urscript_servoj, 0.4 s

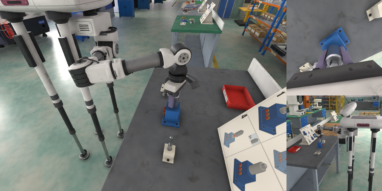R joints 85 94 -80 105 -84 99 -135, 650 -261 98, 0 0 -100, -41 -91 0, 40. Torso joints 599. Base. Camera 636 -769 520, -19 77 -61, 97 22 -3
servoj([1.4830, 1.6407, -1.3878, 1.8342, -1.4581, 1.7285, -2.3561])
rq_move(163)
set_torso([0.599])
set_base([0.000, 0.000, 0.0000])

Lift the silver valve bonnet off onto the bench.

servoj([1.4784, 1.6310, -1.3683, 1.8309, -1.4625, 1.7494, -2.8580])
rq_move(186)
